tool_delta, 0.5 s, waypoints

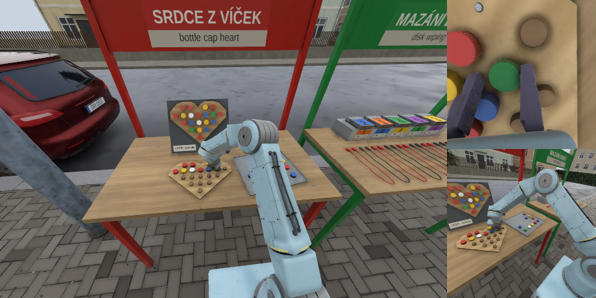R -28 626 612, 23 94 26, 77 -1 -64, 42. Base. Camera 658, 0 62 79, 100 0 0

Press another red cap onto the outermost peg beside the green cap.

R536545472500499500500
